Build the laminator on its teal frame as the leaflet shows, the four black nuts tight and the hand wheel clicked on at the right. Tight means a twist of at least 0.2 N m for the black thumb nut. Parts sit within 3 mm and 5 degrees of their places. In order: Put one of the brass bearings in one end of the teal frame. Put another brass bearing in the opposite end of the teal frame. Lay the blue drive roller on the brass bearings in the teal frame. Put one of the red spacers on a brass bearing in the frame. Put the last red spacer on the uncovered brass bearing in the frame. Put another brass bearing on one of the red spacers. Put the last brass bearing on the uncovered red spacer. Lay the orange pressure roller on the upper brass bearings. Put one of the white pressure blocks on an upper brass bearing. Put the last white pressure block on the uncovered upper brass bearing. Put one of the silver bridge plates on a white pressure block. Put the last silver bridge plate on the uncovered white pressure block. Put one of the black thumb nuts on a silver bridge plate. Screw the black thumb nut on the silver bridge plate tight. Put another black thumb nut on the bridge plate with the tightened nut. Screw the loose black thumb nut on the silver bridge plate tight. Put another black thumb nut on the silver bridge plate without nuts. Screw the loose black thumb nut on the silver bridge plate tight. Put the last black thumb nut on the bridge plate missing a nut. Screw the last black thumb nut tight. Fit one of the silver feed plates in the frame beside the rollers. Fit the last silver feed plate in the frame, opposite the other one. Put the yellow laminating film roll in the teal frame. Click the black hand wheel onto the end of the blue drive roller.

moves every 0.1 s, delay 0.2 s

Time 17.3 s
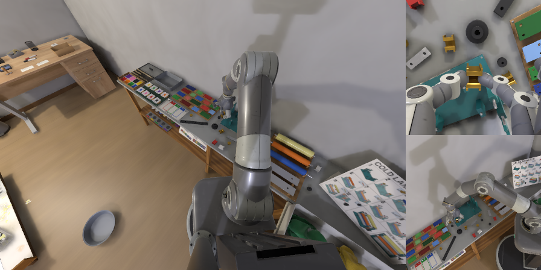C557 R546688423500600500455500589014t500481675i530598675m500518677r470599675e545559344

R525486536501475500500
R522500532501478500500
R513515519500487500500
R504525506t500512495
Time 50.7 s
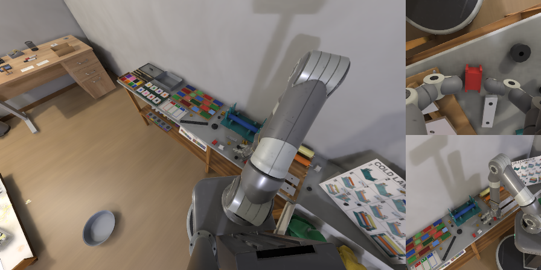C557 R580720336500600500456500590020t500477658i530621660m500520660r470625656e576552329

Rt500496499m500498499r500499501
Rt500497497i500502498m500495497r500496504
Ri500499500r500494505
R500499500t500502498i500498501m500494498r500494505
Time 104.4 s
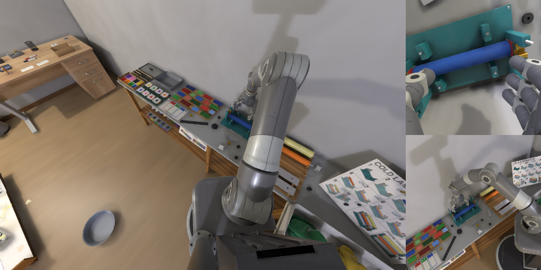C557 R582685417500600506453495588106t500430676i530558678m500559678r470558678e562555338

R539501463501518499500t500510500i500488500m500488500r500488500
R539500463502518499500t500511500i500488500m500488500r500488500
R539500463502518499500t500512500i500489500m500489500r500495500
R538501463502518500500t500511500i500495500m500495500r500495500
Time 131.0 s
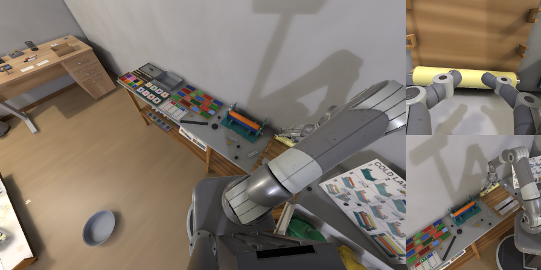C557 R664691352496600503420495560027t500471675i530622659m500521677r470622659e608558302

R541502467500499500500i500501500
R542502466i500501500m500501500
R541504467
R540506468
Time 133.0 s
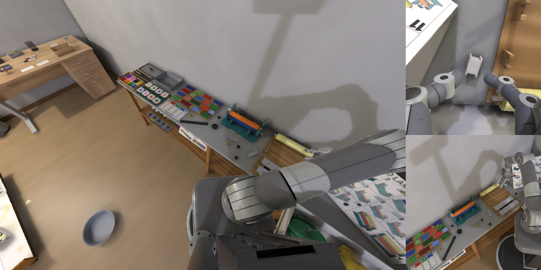C557 R698711324495600503418494557032t500472676i530623658m500527678r470625657e628584289

R499514501
R499510501
R500505500
hold
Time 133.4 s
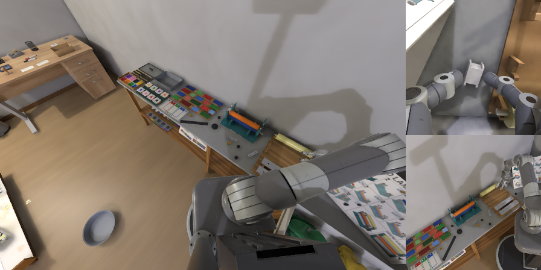C557 R698717324495600503418494557032t500472676i530623658m500527678r470625657e629588290

hold
hold
Rt500504500m500495500
hold
Rt500504500m500495500
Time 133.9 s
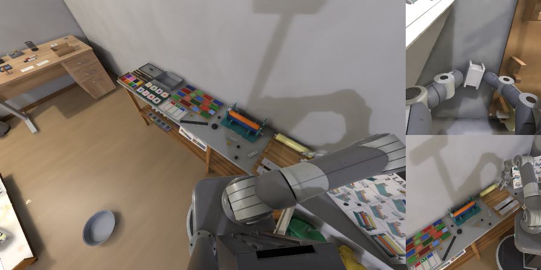C557 R698718324496600503418494557030t500472676i530623658m500526678r470625657e629589290

Rt500504500m500495500
Rt500504500m500495500
Rt500504499i500501499m500492497r500499501
Rt500513495i500498502m500478491r500495504
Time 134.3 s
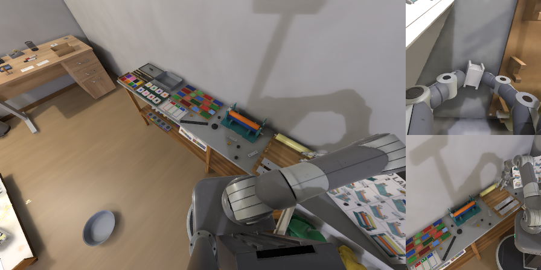C557 R698718324496600503418494557022t500476676i530623658m500521679r470625657e629588290

Rt500522491i500494505m500466483r500493506
R500496500t500523490i500491507m500466483r500493506
R500489500t500524490i500491507m500465483r500492506
R498480501i500494504m500466483r500492506
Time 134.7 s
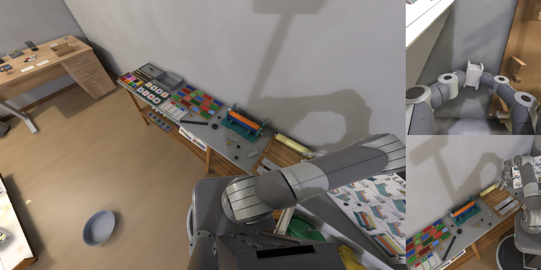C557 R698717324496600503418494557018t500477675i530616665m500519677r470619662e629588290

R495473503t500523490i500498502r500492506
R488471510500499500500r500492505
R476473520t500522491i500501499r500493505
R467478528499498500500i500499501m500467484
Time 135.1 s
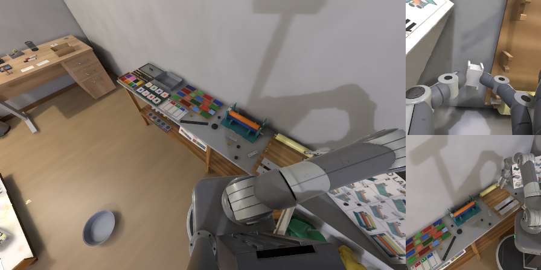C557 R695707326496600504418495557018t500478675i530608670m500519678r470609669e626579290

R463483531499498501500i500496502r500497502
R461486531500498501500i500497502r500502499
R461487531500498501500
R461487532500498500500i500497501r500502499
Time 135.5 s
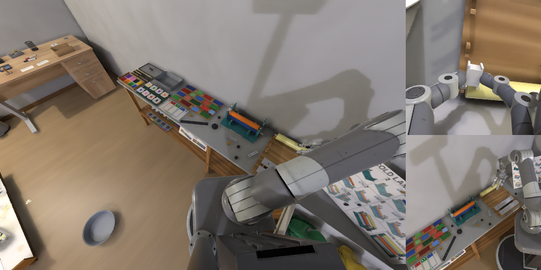C557 R680699339496600503416495555018t500478675i530605672m500519678r470605672e617567296

R461488532500498500500i500499500r500501499
R462488531500498501500i500498501
R462488531500498501500i500496502
R462488532
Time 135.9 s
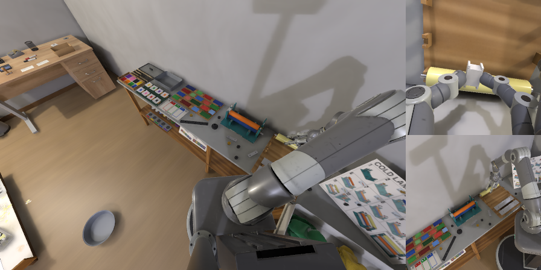C557 R663693353496600503415495552018t500478675i530603673m500519678r470604673e609559303

R461488532499498501500
R462488532i500497501
R461488531500498500500
R461487531500498500500i500497501
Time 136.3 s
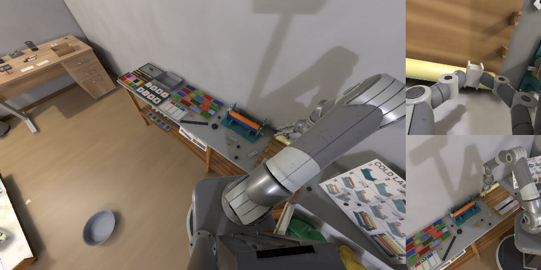C557 R646688368495600502414495550018t500478675i530598675m500519678r470602674e600554309

R461488531500498501500
R462489532500498501500
R462489532500498500500
R462492531500498500500
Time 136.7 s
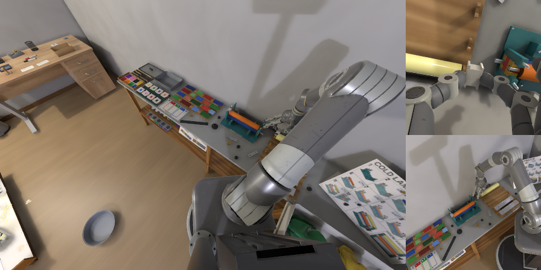C557 R629683382495600502412495547018t500478675i530596676m500519678r470602674e591551315

R463499529500498500500
R473510522
R487520512501499500500
R496523504
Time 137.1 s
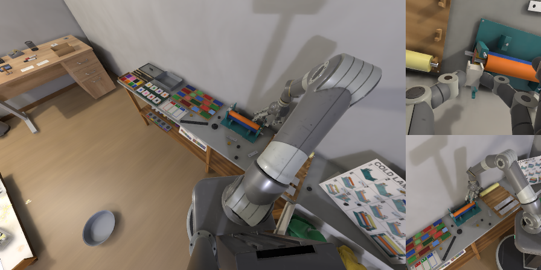C557 R614682394496600502411495545018t500478675i530596676m500519678r470602674e585552322

R500518500
R500511499
hold
hold
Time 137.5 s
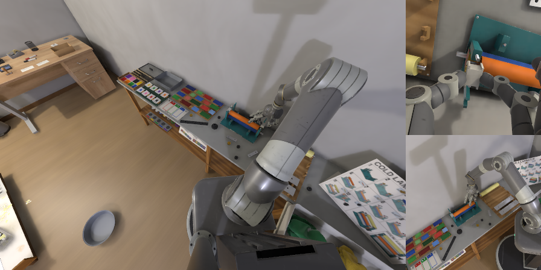C557 R613690395495600502411495545018t500478675i530596676m500519678r470602674e586556325

hold
hold
hold
R500500500500502500500
R500500500501503500500
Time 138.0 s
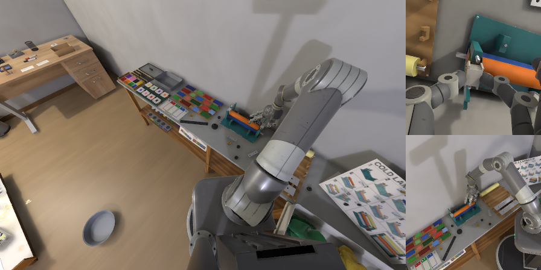C557 R613691395495600503411495545018t500478675i530596676m500519678r470602674e587556325

R499500500502504499500
hold
hold
R500501499500501500500
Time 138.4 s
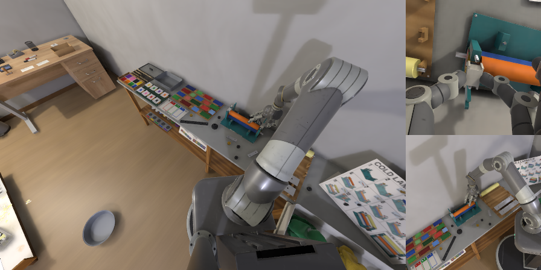C557 R612691395496600505413495549018t500478675i530596676m500519678r470602674e586555325

R500502499
R500504500
R500505501
R500507500
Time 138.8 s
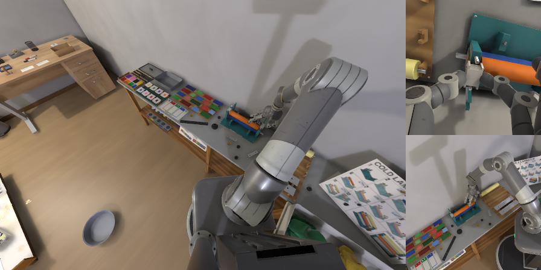C557 R613692395496600505413495550018t500478675i530596676m500519678r470602674e586556325

R499507499
R499506500
R500504500
R500502500
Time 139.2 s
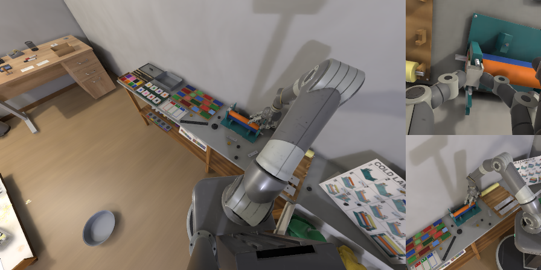C557 R612695395496600505413495550018t500478675i530596676m500519678r470602674e587557326

hold
R500500500
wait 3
R500500500t500511496m500483494r500503498
R500501500t500501500m500499500r500501500
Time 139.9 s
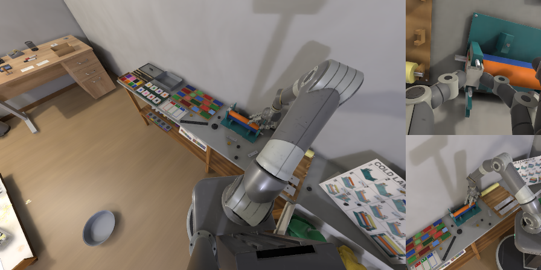C557 R612695395496600505413495550018t500478675i530596676m500519678r470602674e587558327

Rt500498500m500501500
Rt500497500m500502500
Rt500497500m500503500r500500501
Rt500494500i500508496m500507500r500506496
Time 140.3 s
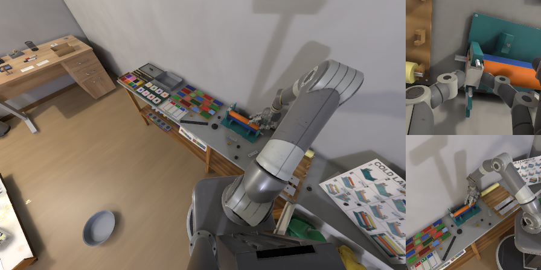C557 R613695395496600505413495550023t500475676i530596676m500521678r470602674e587558327

Ri500517491m500508500r500512492
Rt500497500i500517490m500508500r500512491
Ri500516489m500504500r500517487
R500498500i500513490m500501500
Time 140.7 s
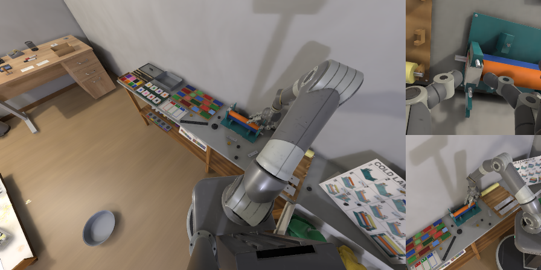C557 R613696395496600505413495550035t500470676i530610668m500528678r470610669e587558327

R500494500i500510492m500499500
R500490500r500508493
R500487500m500499500r500505496
R500489500i500502499r500505496
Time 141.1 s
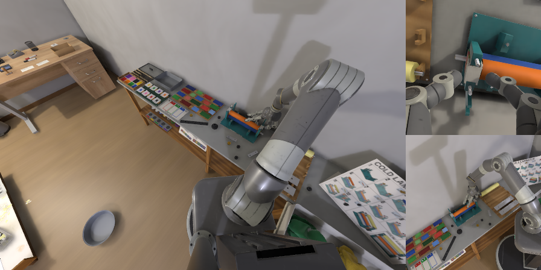C557 R612693395496600505413495550036t500470676i530623658m500529678r470621661e586556326

Rr500502498
R500499500
Rr500501499
Ri500501499r500503497
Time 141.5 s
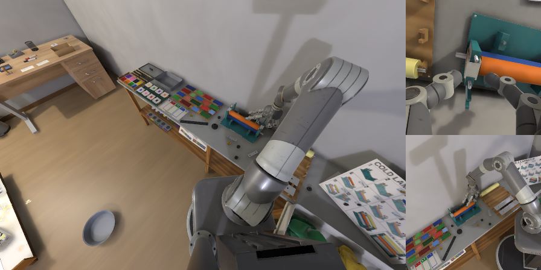C557 R612690395496600505413495550035t500470676i530624658m500529678r470622659e586555325

Rt500497501m500503501r500503497
Rt500482506m500517505
Rt500459506m500540505
Rt500445500m500550500
Rt500454495m500543495
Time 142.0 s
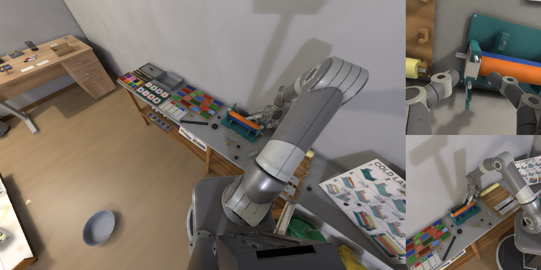C557 R612690395496600505413495550071t500453681i530623658m500547683r470622659e586555325

Rt500471493
Rt500488495
hold
hold
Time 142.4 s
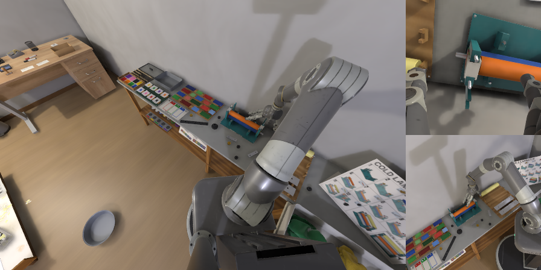C557 R612690395496600505413495550152t500409677i530623658m500589679r470622659e586555325

R497502493500502500500t500507499m500492500r500503498
R494504486500505500500t500511500m500489500
R492505480500508500500t500511499m500489499
R490507475499510500500t500509499m500490499
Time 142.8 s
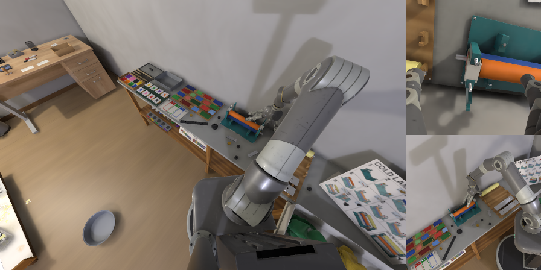C557 R611691392497600505415495553144t500415677i530623658m500582679r470623658e585553324

R488508471499512500500t500507499m500489499
R486509467499513500500t500507500m500488500
R486509466499513500500t500507500m500488500
R486510466499513500500t500507500m500487500
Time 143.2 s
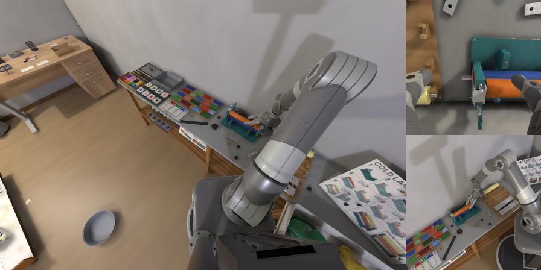C557 R606695380498600504426495567120t500425676i530623658m500568678r470625657e582548321

R486510466499513501500t500508500m500488500
R487510466499513501500t500508500m500487500
R487510466499513500500t500509500m500488497
R487511468499512500500t500509500m500488491
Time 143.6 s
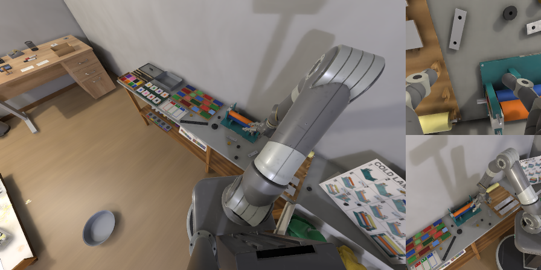C557 R600699365498600504442495581096t500433676i530623658m500553678r470625657e579545318

R489512474499510500500t500510500m500487484
R492513481499507500500t500510500m500488486
R495513490499504500500t500510500m500489492
R498511497t500510496m500496497
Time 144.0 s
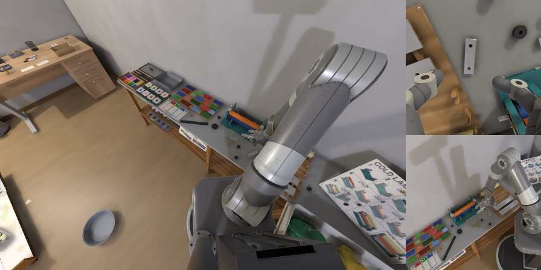C557 R595705353498600503455496589068t500444676i530623658m500535663r470625657e578544318

R500507499t500512490m500495499
Rt500511486
R500500500t500512486
Rt500510490
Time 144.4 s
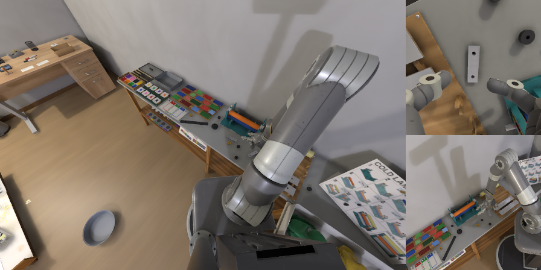C557 R594708352498600503456497590046t500459667i530623658m500528660r470625657e579546320

Rt500508495
Rt500502501m500499500
Rt500498504i500499500m500492497r500497503
R500501500t500503500i500502498m500499500r500501500
